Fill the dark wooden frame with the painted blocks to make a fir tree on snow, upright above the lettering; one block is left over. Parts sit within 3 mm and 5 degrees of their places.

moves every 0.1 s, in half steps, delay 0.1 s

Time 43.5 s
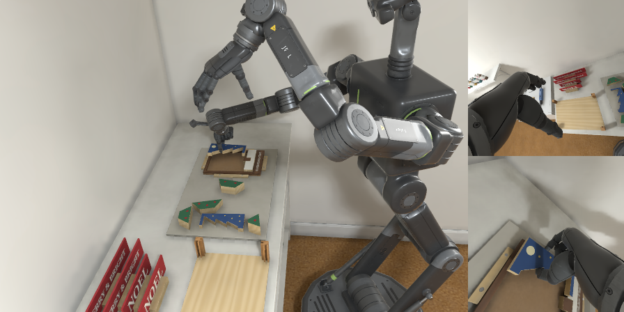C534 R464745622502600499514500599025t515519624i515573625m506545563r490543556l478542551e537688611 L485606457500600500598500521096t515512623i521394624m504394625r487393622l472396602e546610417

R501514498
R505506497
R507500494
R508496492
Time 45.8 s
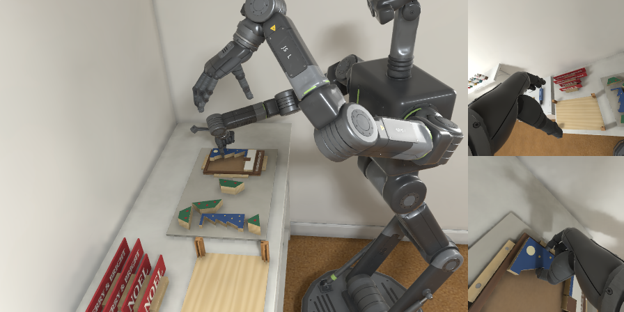C534 R465751622505600499513501599025t515519624i515573625m506545563r490543556l478542551e537690609 L485606457500600500598500521096t515512623i521394624m504394625r487393622l472396602e546610417

Rt501515497i502485497
Rt500505499i500495499
Rt500499500i500501500
Rt500499500i500501500
Rt500498500i500501500
Rt500498500i500502500
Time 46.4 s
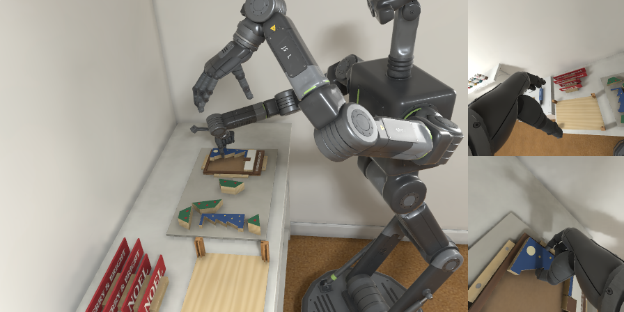C534 R465751622505600499513501599027t515518624i515575625m506545563r490543556l478542551e537690609 L485606457500600500598500521096t515512623i521394624m504394625r487393622l472396602e546610417

Rt500497500i500504500
Rt500497500
Ri500501500
Rt500499500
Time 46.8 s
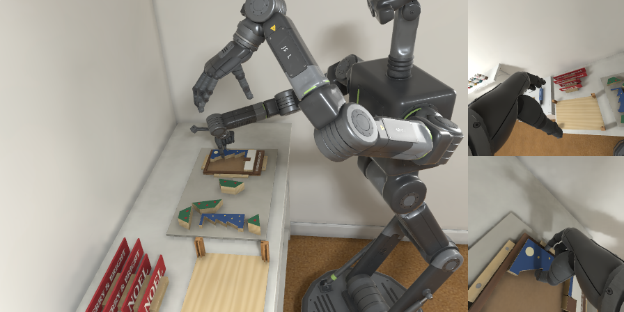C534 R465750621505600499513501599032t516514624i515579625m506545563r490543556l478542551e537690609 L485606457500600500598500521096t515512623i521394624m504394625r487393622l472396602e546610417

R503494497t500497500i500502500m500499502r500499502l500499501
R503472487500490500500i500503500m500499506r500497503l501498503
R505452470500476500500m500498507r500497504l501498506
R507454445500454502500m500499507r500499506l500499504e523486536
R510470422500434502500m500500505
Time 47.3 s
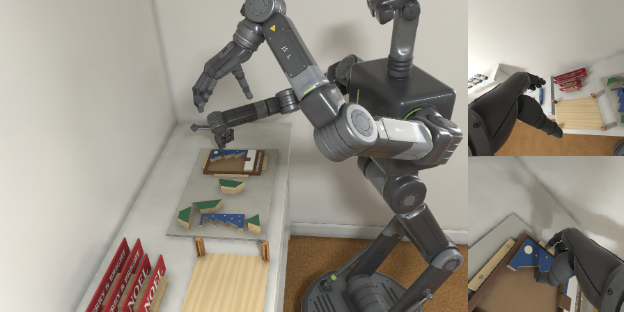C534 R465746619505600499505501600036t515512624i515581625m506543568r490540559l479540554e539689611 L484606457500600500598500521096t515512623i521394624m504394625r487393622l472396602e546610417

R511486409500424500500m500501504r500500502l500500502
R512496403500418500500t500501500r500500502
R511498401498416500500r500500502
R512498403498418500500r500500502l501500501
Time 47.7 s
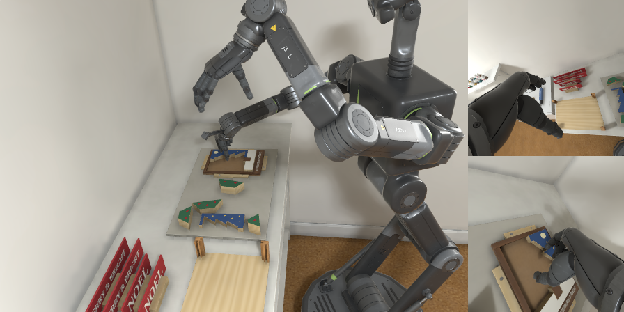C534 R467742598504600503447500585036t516511624i515581625m506544574r490540564l478540558e546687619 L485606457500600500598500521096t515512623i521394624m504394625r487393622l472396602e546610417

R512498403498418500500l501500501e511486520
R512498403498416500500r500500501
R510496403496418501500l500499501
R510496405496420501500
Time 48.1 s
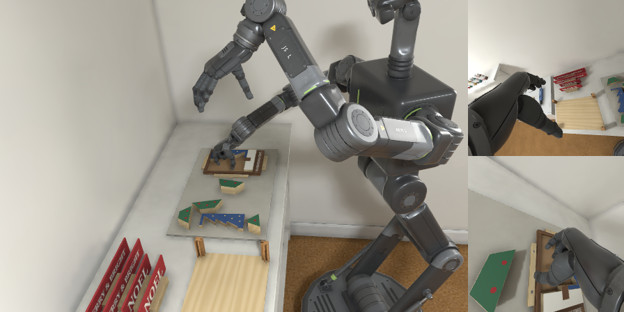C534 R468742578502600504408501540035t516512624i515581625m506544574r490540566l479540559e547685622 L485606457500600500598500521096t515512623i521394624m504394625r487393622l472396602e546610417

R510496403496418501500
R508496405496418501500
R508496405498418500500
R508496404498418500500e469490483
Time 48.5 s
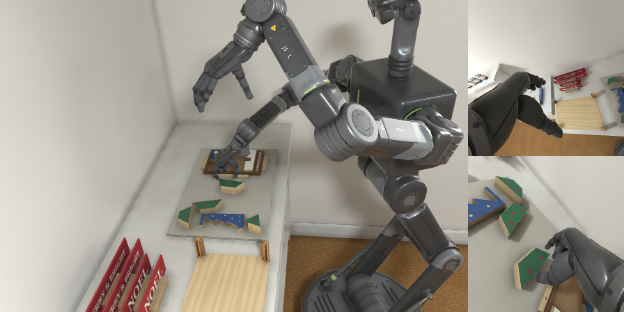C534 R470742561501600503401501489035t516512624i515581625m506544574r490540566l478539559e546684621 L485606457500600500598500521096t515512623i521394624m504394625r487393622l472396602e546610417

R507496402496418501500e461488474
R508496404496418501500
R508496404498418499500
R508498404498418499500
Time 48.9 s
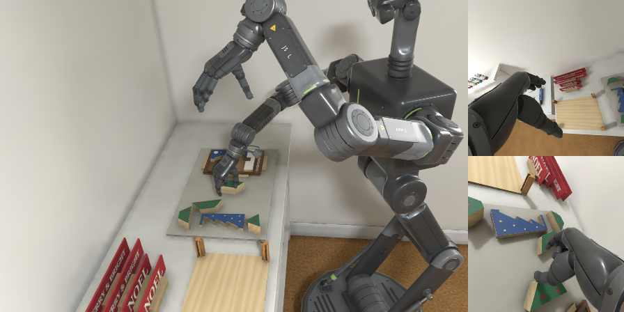C534 R471742540499600502424501435035t516512624i515581625m506544574r490540566l478539559e538683616 L485606457500600500598500521096t515512623i521394624m504394625r487393622l472396602e546610417

R506500406498420499500
R508506414498426500500
R507508435498444500500
R506508457498464500500
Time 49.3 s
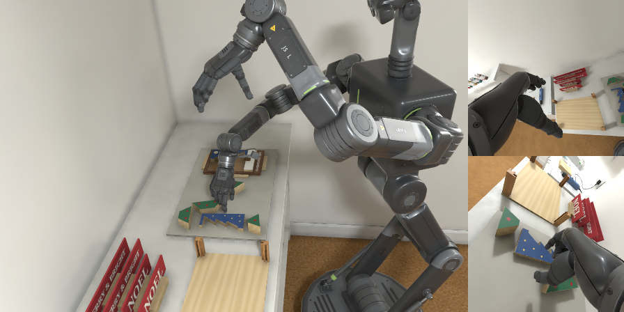C534 R472743521500600501472501404035t516512624i515581625m506544574r490540566l478539559e527684602 L485606457500600500598500521096t515512623i521394624m504394625r487393622l472396602e546610417

R504502481500482500500
hold
hold
hold
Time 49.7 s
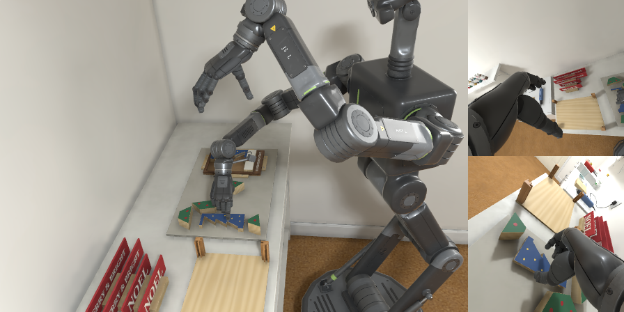C534 R473744515500600500489500401035t516512624i515581625m506544574r490540566l478539559e524685596 L485606457500600500598500521096t515512623i521394624m504394625r487393622l472396602e546610417

hold
hold
R500500500
hold
hold
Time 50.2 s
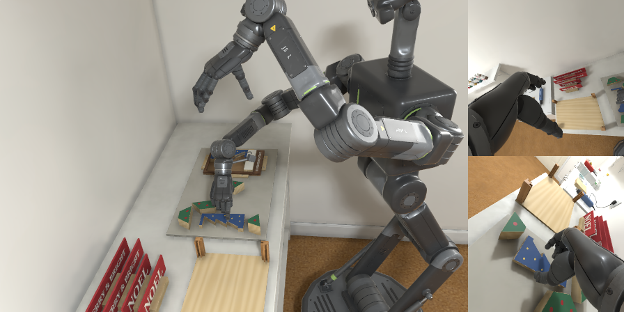C534 R472745515500600500489500401035t516512624i515581625m506544574r490540566l478539559e524685596 L485606457500600500598500521096t515512623i521394624m504394625r487393622l472396602e546610417

hold
R500512500
R498526500
R500530500
R502526500
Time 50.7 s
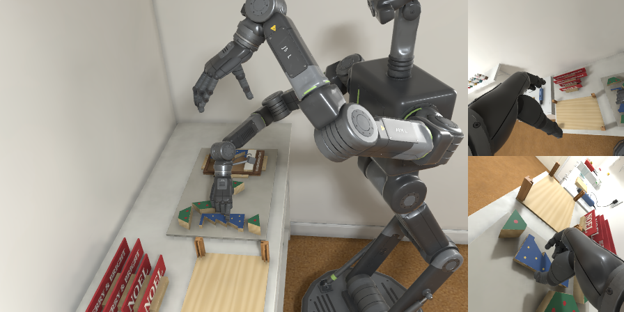C534 R472748515500600500489500401035t516512624i515581625m506544574r490540566l478539559e525686594 L485606457500600500598500521096t515512623i521394624m504394625r487393622l472396602e546610417

R502522500
R502516500
hold
hold
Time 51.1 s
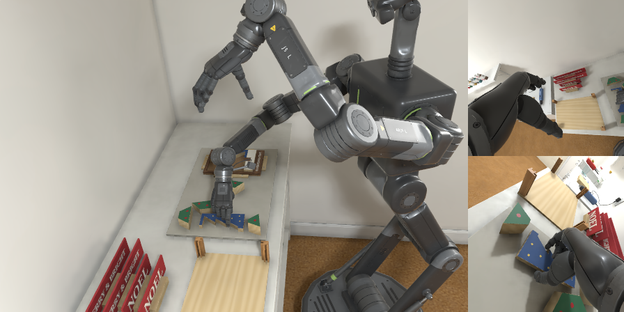C534 R472753515500600500489500401035t516512624i515581625m506544574r490540566l478539559e525688593 L485606457500600500598500521096t515512623i521394624m504394625r487393622l472396602e546610417

Rt500503500i500497500
Rt500508500i500492500
Rt499501500i500498500
Rt500506499i501494499m500500499r500500499l501500499
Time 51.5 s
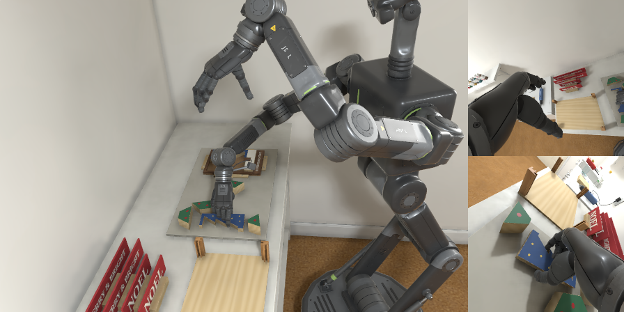C534 R472753515500600500489500401029t516516624i515577625m506544574r490540566l478539559e526688593 L485606457500600500598500521096t515512623i521394624m504394625r487393622l472396602e546610417

Rt500514498i501487498m500500497r500500497l501501498
Rt501521496i502480496l501500497
R502498500m500500497r500500497l501500497
Rt501520496i502481496m500500497r500500497l500500498
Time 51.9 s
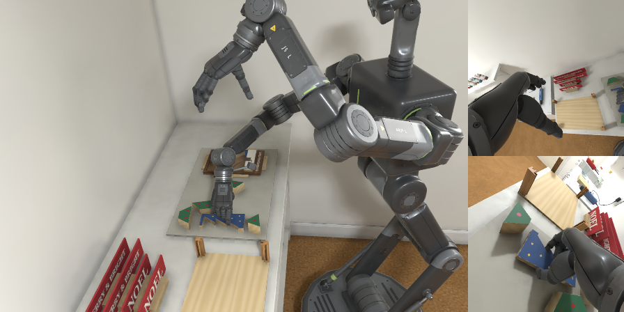C534 R472753516500600500489500401024t515520624i515573625m506544571r490540563l479539556e526688593 L485606457500600500598500521096t515512623i521394624m504394625r487393622l472396602e546610417

Rm500500497r500500497l500500498
Rm500500497r500500497l500500498
Rm500500497r500500497l501501498
R502494500
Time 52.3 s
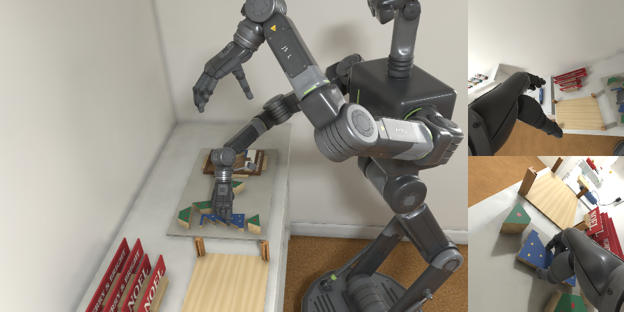C534 R472753516500600500489500401024t515520624i515573625m506544568r490540560l479539554e526688593 L485606457500600500598500521096t515512623i521394624m504394625r487393622l472396602e546610417

R502466501500502500500m500500497r500501498l500501498
R500436508500508500500
R497428521498526500500
R497444540500544500500m500501498r500501499l500501499
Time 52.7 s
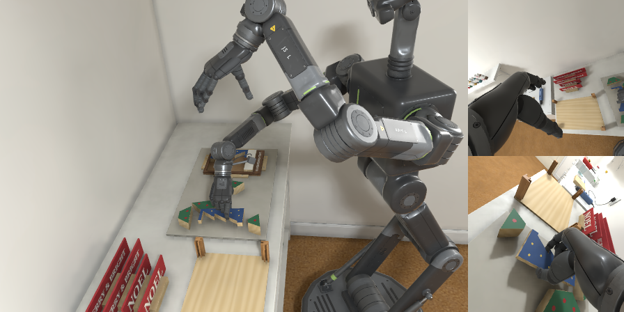C534 R472745517500600500484500401024t515520624i515573625m506544564r490541558l479541552e525686595 L484606457500600500598500521096t515512623i521394624m504394625r487393622l472396602e546610417

R495468555500562500500
R493486563500574500500
R491498566500580500500r499501499
R489498564500580500500
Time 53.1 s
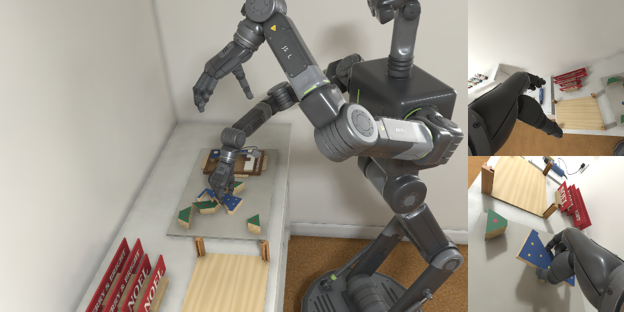C534 R470740531500600500435500424024t515520624i515573625m506545563r490542557l478542551e533682610 L485606457500600500598500521096t515512623i521394624m504394625r487393622l472396602e546610417

R491498564500580500500
R491496566500580500500
R489498566500580500500e519512512
R490498568500580500500e513512503
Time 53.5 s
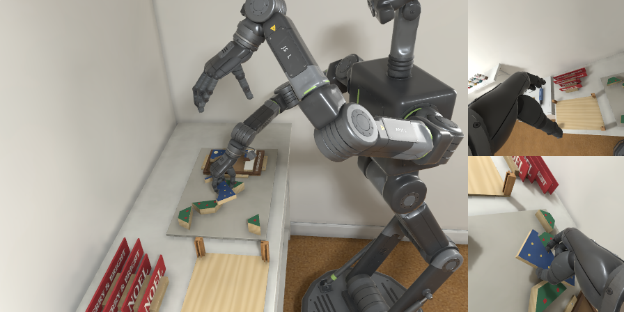C534 R468739545500600500404500471024t515520624i515573625m506545563r490542556l478542551e539685615 L485606457500600500598500521096t515512623i521394624m504394625r487393622l472396602e546610417

R490498568502582500500e507514496
R491498566502580500500
R491500564502580500500
R489498566502582500500
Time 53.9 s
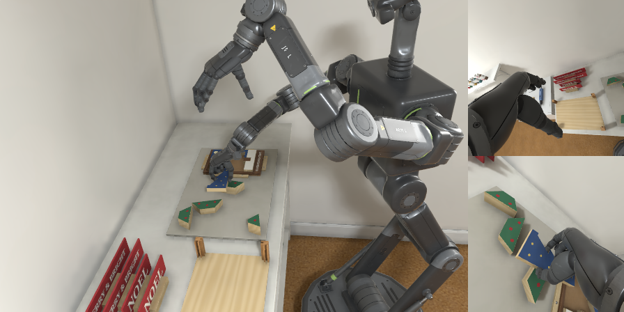C534 R466739557500600500402500522024t515520624i515573625m506545563r490542556l478542551e540687615 L485606457500600500598500521096t515512623i521394624m504394625r487393622l472396602e546610417

R490498568501582498500
R491498568501580498500
R493500565501580498500e482510469
R491500566500580498500e478506466
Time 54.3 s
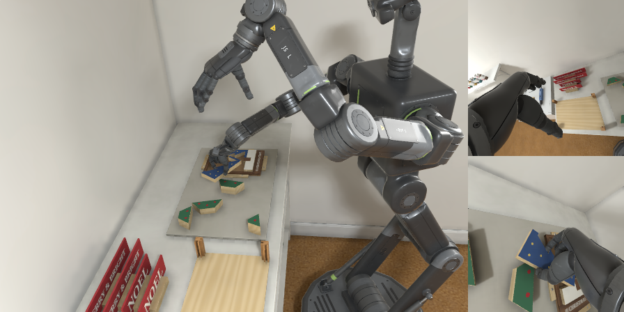C534 R463739572500600500431500572024t515520624i515573625m506545563r490542556l478542551e539691610 L485606457500600500598500521096t515512623i521394624m504394625r487393622l472396602e546610417

R491498566500580500500e475504465
R491498564502580500500
R491506564501578498500
R492516560500572498500
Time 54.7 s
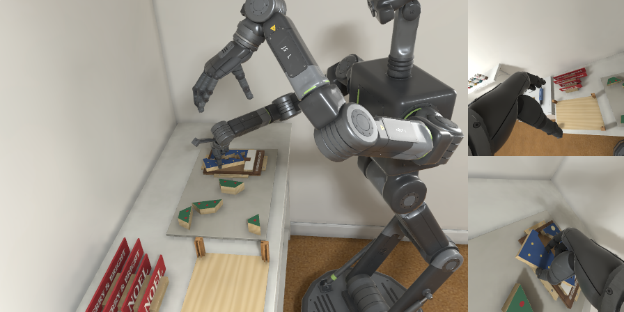C534 R461740586500600500482500598024t515520624i515573625m506545563r490542556l478542551e534692603 L485606457500600500598500521096t515512623i521394624m504394625r487393622l472396602e546610417

R496522544500554500500
R499520529502536500500
R501510512
hold
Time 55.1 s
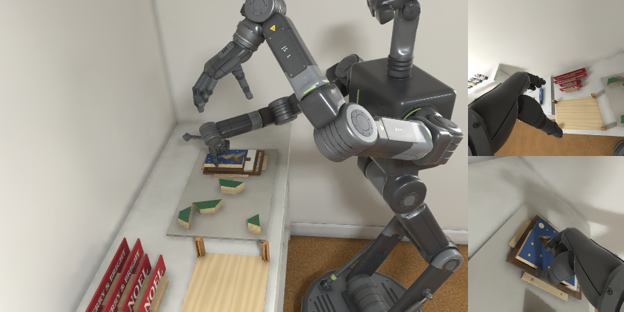C534 R460745595501600500518500598024t515520624i515573625m506545563r490542556l478542551e530692596 L484606457500600500598500521096t515512623i521394624m504394625r487393622l472396602e546610417

R501496498500500502500
hold
hold
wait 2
R504496499
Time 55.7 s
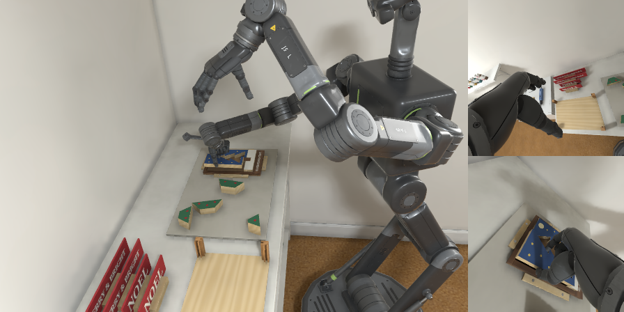C534 R460745595500600500518500598024t515520624i515573625m506545563r490542556l478542551e530692596 L485606457500600500598500521096t515512623i521394624m504394625r487393622l472396602e546610417

hold
hold
R501496498
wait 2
R504504499500500498500
R504512499
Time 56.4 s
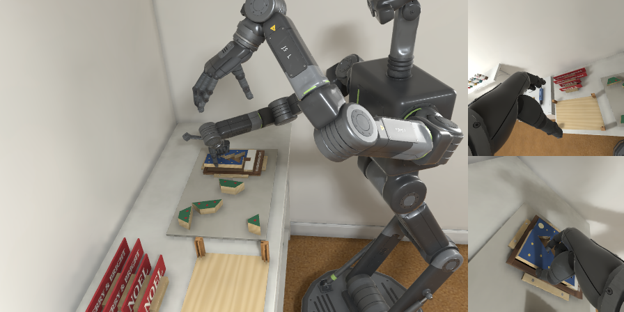C534 R460745595500600500518500598024t515520624i515573625m506545563r490542556l478542551e530692596 L485606457500600500598500521096t515512623i521394624m504394625r487393622l472396602e546610417

R504516499
R504514499
R504506501
R507500503
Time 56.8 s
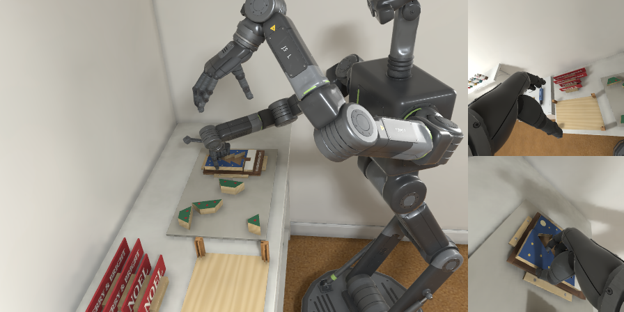C534 R460748595501600499518500598024t515520624i515573625m506545563r490542556l478542551e530693595 L485606457500600500598500521096t515512623i521394624m504394625r487393622l472396602e546610417

R509498504
R509498504
R506498501501502504500
R504500499501500506500
